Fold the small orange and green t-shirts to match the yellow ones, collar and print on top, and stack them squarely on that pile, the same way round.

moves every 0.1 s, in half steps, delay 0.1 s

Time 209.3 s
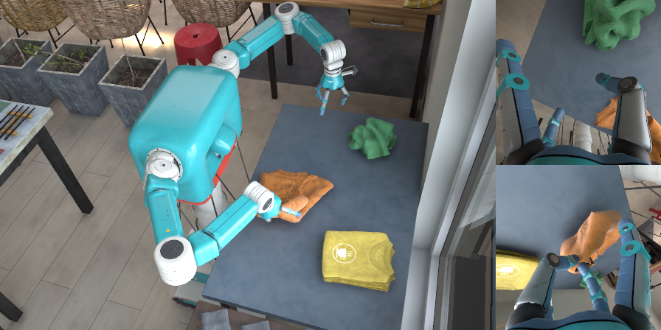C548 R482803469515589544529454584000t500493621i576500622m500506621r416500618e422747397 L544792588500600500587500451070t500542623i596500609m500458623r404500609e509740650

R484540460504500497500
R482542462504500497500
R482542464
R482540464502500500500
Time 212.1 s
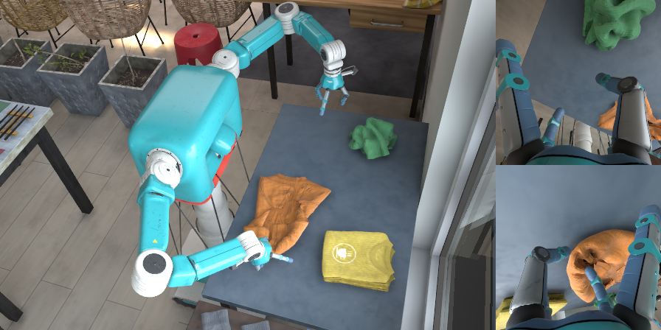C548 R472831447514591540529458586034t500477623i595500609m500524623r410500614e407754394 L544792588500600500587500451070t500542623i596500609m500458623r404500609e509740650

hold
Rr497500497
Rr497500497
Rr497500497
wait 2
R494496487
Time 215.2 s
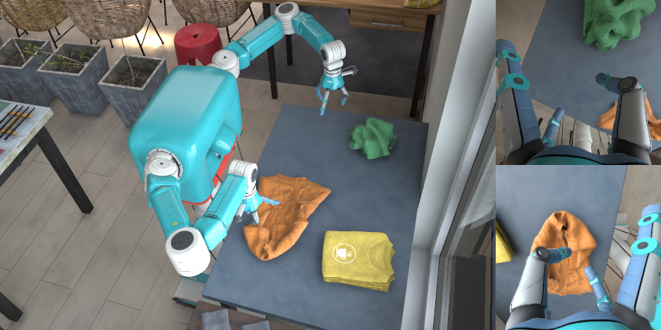C548 R465800464500600500457500590032t500477623i596500608m500523623r407500611e432743400 L544792588500600500587500451070t500542623i596500609m500458623r404500609e509740650

R510526523500508500500
R513544530502510500500
R515554534502514500500
R513560532500514500500
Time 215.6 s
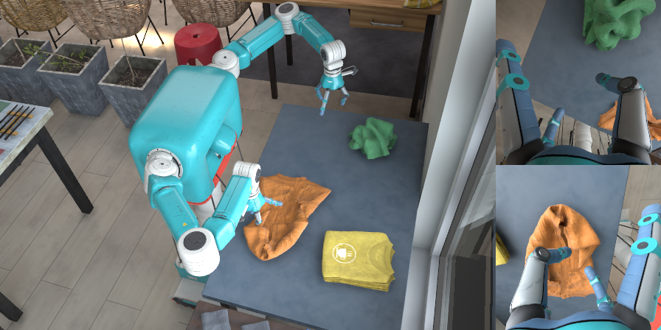C548 R468808469500600501462499593032t500477623i596500608m500523623r407500611e438747402 L544792588500600500587500451070t500542623i596500609m500458623r404500609e509740650

R513562528500514500500e538542520
R512564522500512498500
R511562517500510498500
R508552511
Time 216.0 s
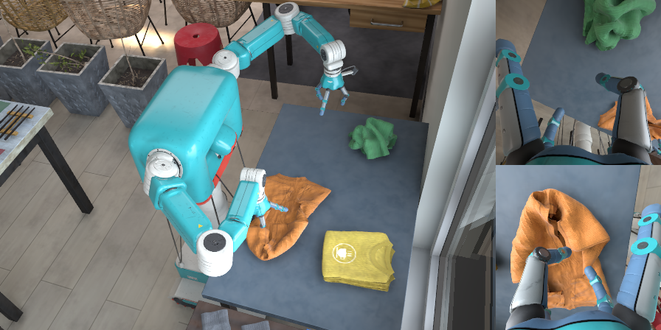C548 R471822475500600500472500596032t500477623i596500608m500523623r407500611e446757407 L544792588500600500587500451070t500542623i596500609m500458623r404500609e509740650

R505540505
R502520502
R500504500
hold
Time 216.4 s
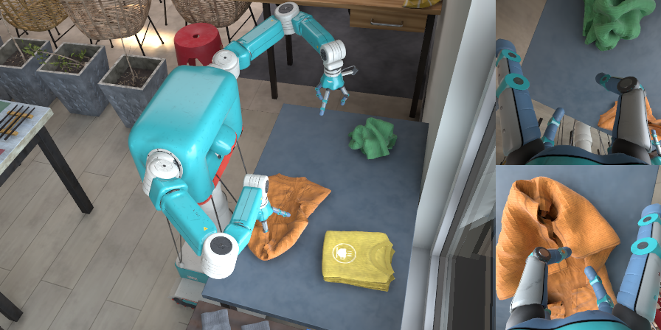C548 R472829475500600500473500596032t500477623i596500608m500523623r407500611e448763409 L544792588500600500587500451070t500542623i596500609m500458623r404500609e509740650

hold
R500496502496504501500t500493500m500507500
R501494506492508501500
R504492510488510502500
R504490510484514502500
R504492512480518503500
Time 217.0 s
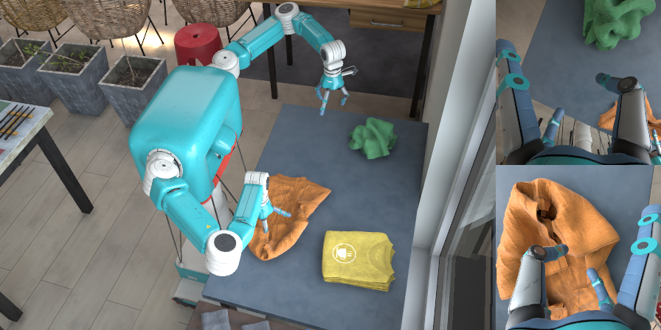C548 R472829476499600495477504597044t500471623i596500608m500529623r407500611e451763411 L544792588500600500587500451070t500542623i596500609m500458623r404500609e509740650

R504492512476520504500
R502494510474522504500
R501496508474522504500
R501498506476522504500
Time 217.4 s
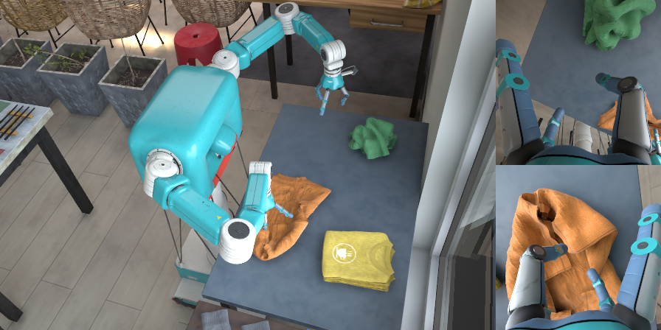C548 R473827478495598479492520598046t500470623i596500608m500530623r407500611e461763420 L544792588500600500587500451070t500542623i596500609m500458623r404500609e509740650

R501498504476522504500e536484547
R500502502476522502500e533476545
R500506500475522498500e532474546
R495516497475522496500e530478546
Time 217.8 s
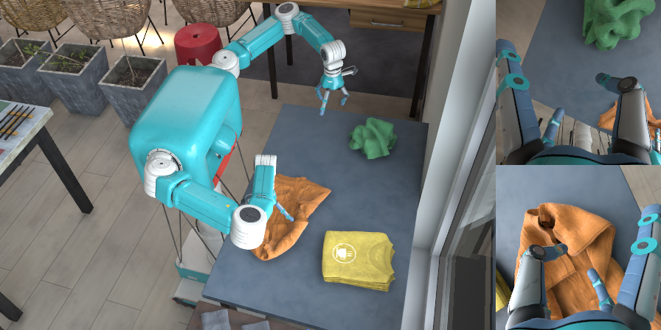C548 R474828478487592463507538592046t500470623i596500608m500530623r407500611e468760429 L544792588500600500587500451070t500542623i596500609m500458623r404500609e509740650

R495520495475522496500e525492541
R497518492477522496500e517500534
R494512489479518497500e515492532
R493506483488510498500e506490513
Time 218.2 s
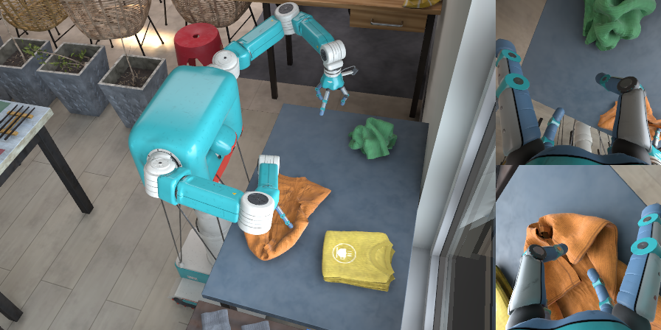C548 R473832477483585449523553581046t500470623i596500608m500530623r407500611e473758438 L544792588500600500587500451070t500542623i596500609m500458623r404500609e509740650

R491504479496504499500e496494490
R490500475
R490498473
R491498479
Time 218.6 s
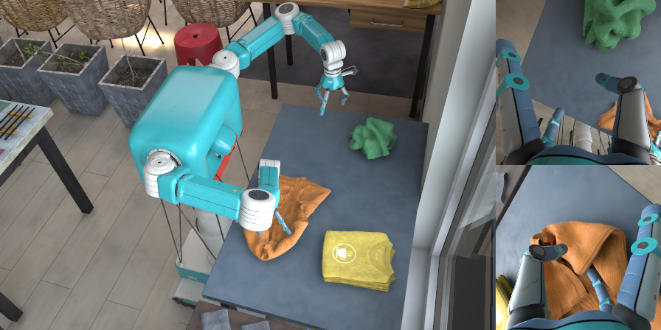C548 R471833472481582446527558577046t500470623i596500608m500530623r407500611e473756438 L544792588500600500587500451070t500542623i596500609m500458623r404500609e509740650

R494498485
hold
R498498498
hold
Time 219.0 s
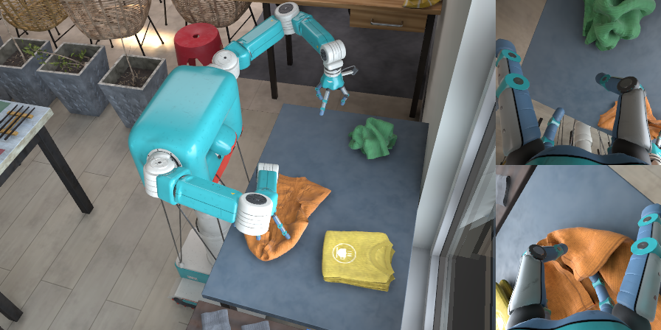C548 R470833469481582446527558577046t500470623i596500608m500530623r407500611e472755435 L544792588500600500587500451070t500542623i596500609m500458623r404500609e509740650

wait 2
R498498502t500505500m500495500
R499500504
R501502506t500505500m500495500
R501502506t500505500m500495500
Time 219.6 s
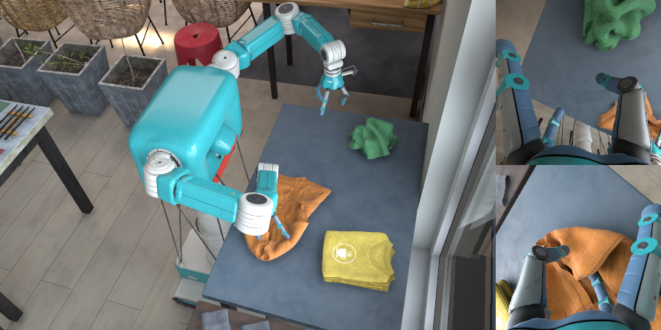C548 R470833469481582446527558577038t500474623i596500608m500526623r407500611e472756435 L544792588500600500587500451070t500542623i596500609m500458623r404500609e509740650

R501502506t500505500m500495500
R501502506t500505500m500495500
R501500506t500505500m500495500
R501500506t500505500m500495500
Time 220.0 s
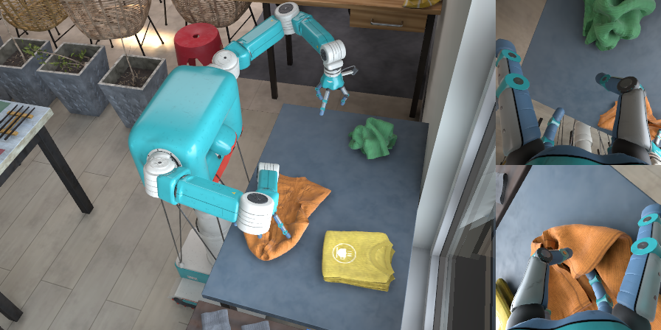C548 R471834471481582446527558577027t500480623i596500608m500521623r407500611e472757436 L544792588500600500587500451070t500542623i596500609m500458623r404500609e509740650

R499502506t500505500m500495500
R499502506t500505500m500495500
R501502506t500505500m500495500
Rt500505500m500494500
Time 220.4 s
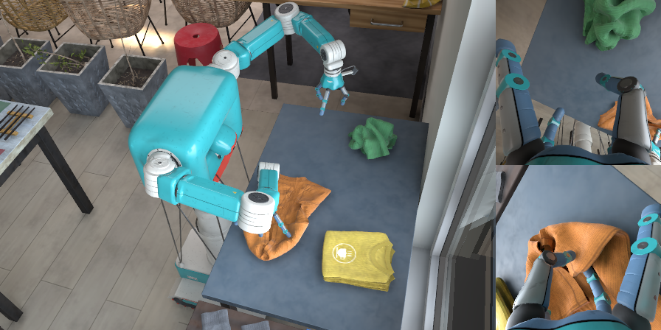C548 R471835472481582446527558577016t500486623i596500608m500516623r407500611e473757438 L544792588500600500587500451070t500542623i596500609m500458623r404500609e509740650

R501502504t500505500m500494500
R501502506t500505500m500494500
R501502506t500505500m500494500
R501500506t500505500m500494500
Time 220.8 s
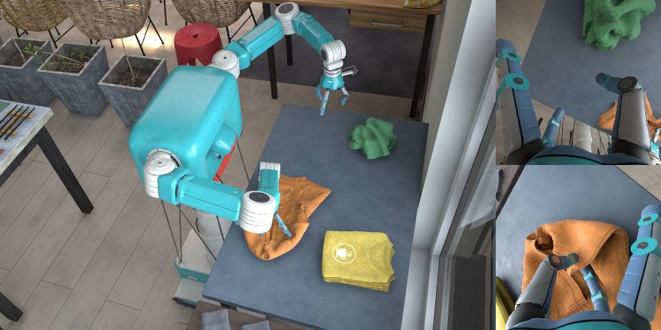C548 R472836473481582446527558577004t500492623i596500608m500509624r407500611e473758439 L544792588500600500587500451070t500542623i596500609m500458623r404500609e509740650

Rt500506500m500493501
R498498502t500507499m500491500
Rm500490499
Rt500516490i498500502m500473486r499500499
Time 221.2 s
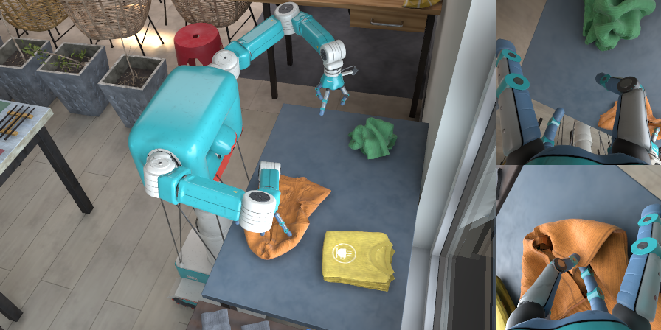C548 R472836473481582446527558577000t500494625i596500608m500508628r406500611e474759439 L544792588500600500587500451070t500542623i596500609m500458623r404500609e509740650

Rt500527479i495500504m500455466r501500501
Rt500535468i495500504m500447447r504500503
Ri495500504r505500504
Ri495500504r505500504
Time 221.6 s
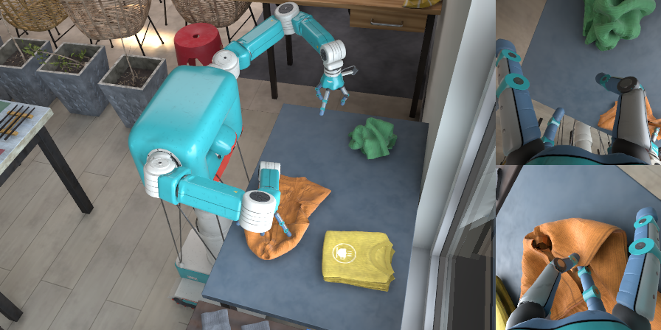C548 R472836473481582446527558577000t500494626i592500612m500505628r409500613e474759439 L544792588500600500587500451070t500542623i596500609m500458623r404500609e509740650

Ri495500504r505500504
Ri494500504
R498492498500502500500i494500504
R497484496500504500500i494500504
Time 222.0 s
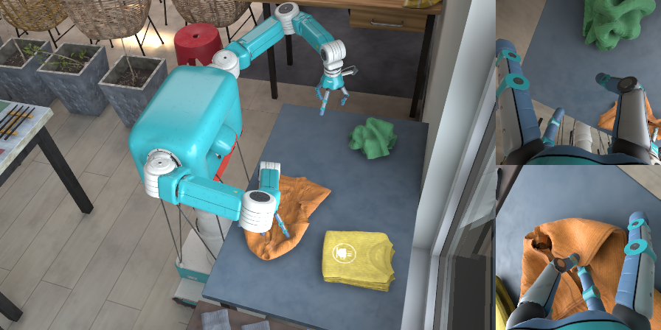C548 R472836473481582446527558577000t500494626i586500616m500505628r414500617e474759439 L544792588500600500587500451070t500542623i596500609m500458623r404500609e509740650

R495476497500506500500i494500503
R493472495500508500500i495500503
R491466493500512500500i496500502
R488460490500514500500i496500502
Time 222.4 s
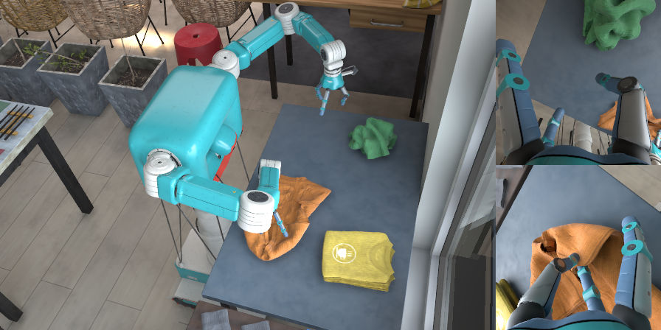C548 R471831472478582447531557576000t500494626i580500620m500505628r415500617e473756437 L544792588500600500587500451070t500542623i596500609m500458623r404500609e509740650

R486458488500514500500i497500501
R484458486500518500500
R481466485500522500500i498500501
R477474481500526498500
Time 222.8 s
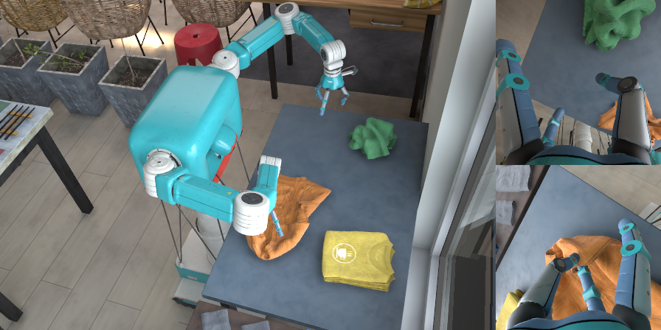C548 R468823470472582450540557571000t500494626i576500621m500505628r415500617e470751432 L544792588500600500587500451070t500542623i596500609m500458623r404500609e509740650

R472480478502530498500
R466484477502534498500
R462488476502534498500
R459490474502534498500
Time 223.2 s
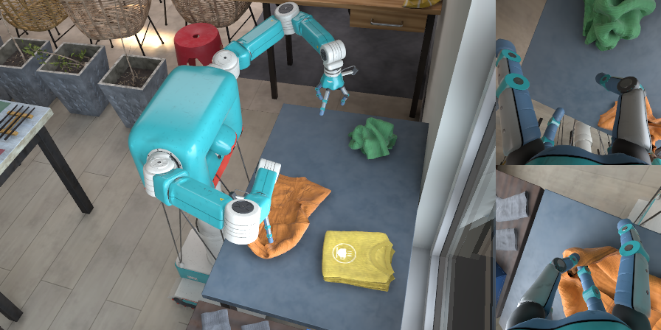C548 R461820465463583459557556561000t500494626i575500622m500505628r415500617e464748424 L544792588500600500587500451070t500542623i596500609m500458623r404500609e509740650

R461490474502534500500
R463492473502534500500
R469494472502534498500
R476496473502534498500e452486463
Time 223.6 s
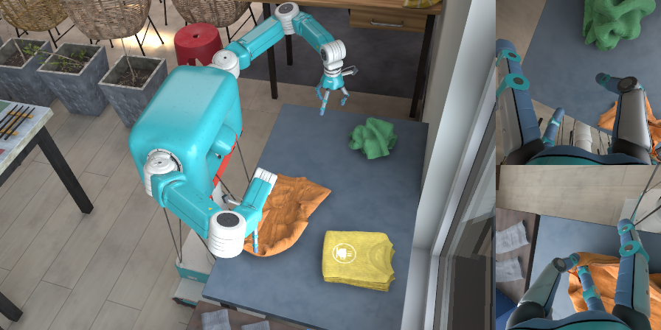C548 R453818460454584471571554545000t500494626i575500622m500505628r415500617e455747414 L544792588500600500587500451070t500542623i596500609m500458623r404500609e509740650

R480498475502534498500
R484498476502534498500
R486500476500534498500
R488504476500534498500
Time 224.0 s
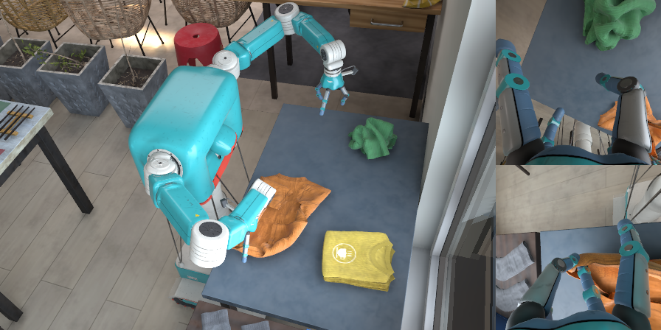C548 R449818455450585484581552526000t500494625i575500622m500505628r415500617e444744406 L544792588500600500587500451070t500542623i596500609m500458623r404500609e509740650

R488506476500534498500
R488506478502534498500
R491506479500536498500
R493508481500534498500
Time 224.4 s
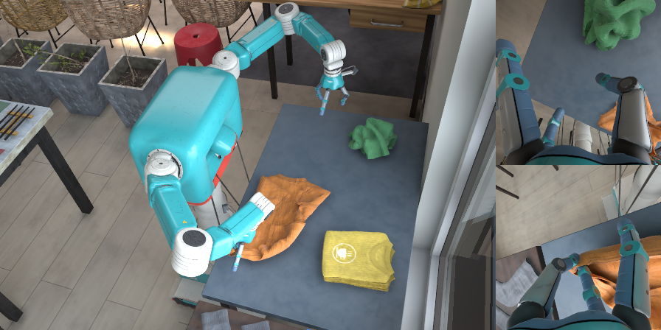C548 R447820450449586497586551505000t500494625i575500622m500505628r415500617e434744401 L544792588500600500587500451070t500542623i596500609m500458623r404500609e509740650

R499510482500534498500
R509512480500534500500
R523514476501532504500
R538518474503530504500
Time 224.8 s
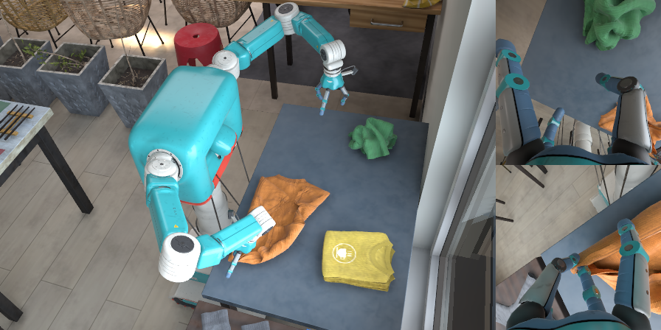C548 R448823446450586510584551483000t500494625i575500622m500505628r415500617e426745398 L544792588500600500587500451070t500542623i596500609m500458623r404500609e509740650

R539520480503522504500
R532522487501510506500
R523522492501504506500
R515520496501500504500
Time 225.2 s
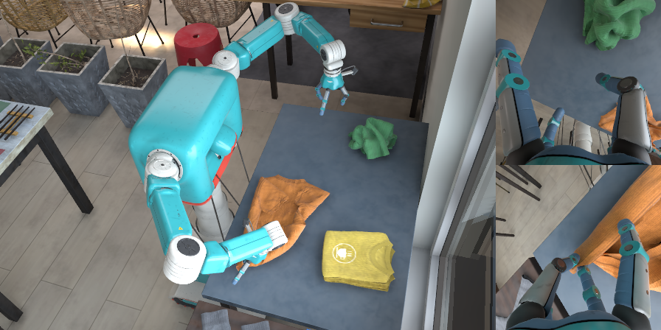C548 R456828442448584518579555473000t500494625i575500622m500505628r415500617e429748399 L544792588500600500587500451070t500542623i596500609m500458623r404500609e509740650

R512516496501500504500
R508514499
R504508499500500502500e511502504
hold
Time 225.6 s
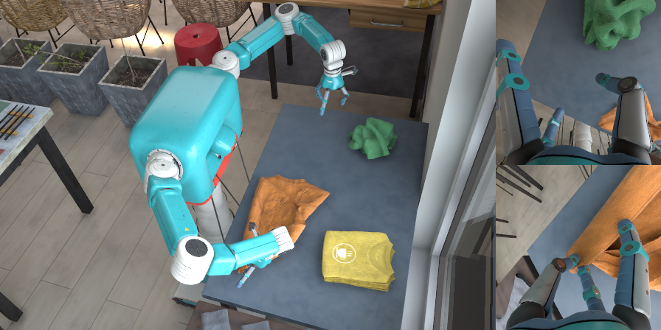C548 R458832441446582519577557473000t500494625i575500622m500505628r415500617e432752400 L544792588500600500587500451070t500542623i596500609m500458623r404500609e509740650

hold
hold
L490498487t500498500m500502500
L480498473500498500500t500490500m500510500
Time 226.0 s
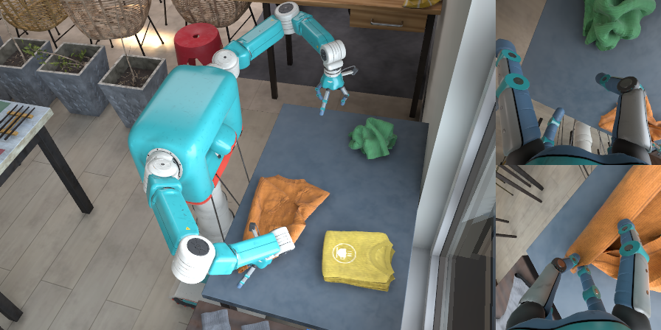C548 R458832441446582519577557473000t500494625i575500622m500505628r415500617e433751400 L544792587500600500587500452070t500541623i596500609m500458623r404500609e509740650

L467500459t500488500m500512500
L457502446500496500500t500488500m500512500
L447508431498494500500t500488500m500512500
L439512421498494500500t500494500m500507500
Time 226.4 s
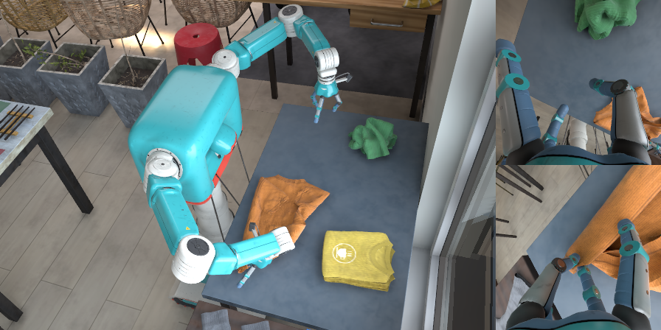C548 R458832441446582519577557473000t500494625i575500622m500505628r415500617e433751400 L537793577500600500589500454046t500529623i596500609m500470623r404500609e512741646

L437516419500494500500t500491497i499500501m500513496r501500501
L437520419500494500500t500497500i500500499m500503500r500500499
L439524423500494502500t500493498i499500500m500509497r501500500
L439526423t500484492i498500502m500522488r502500502
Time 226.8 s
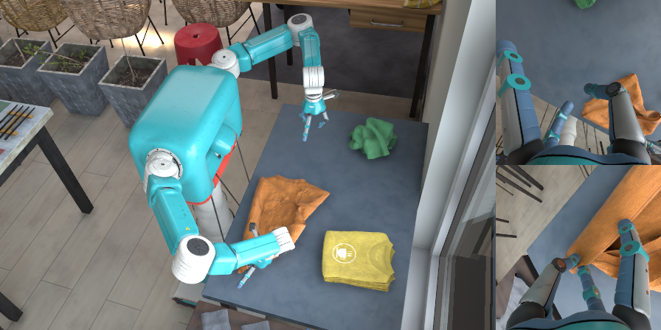C548 R458832441446582519577557473000t500494625i575500622m500505628r415500617e433751400 L524797559500600500590500457028t500520622i595500610m500479622r405500609e520743633

L439528425500494500500t500498499i502500498m500504499r498500498e524512421
L440532427498494500500t500493497i501500499m500511495r499500499
L440532427498494500500t500510505i503500497m500487507r497500497
L440532428500494500500t500508504i503500497r497500497
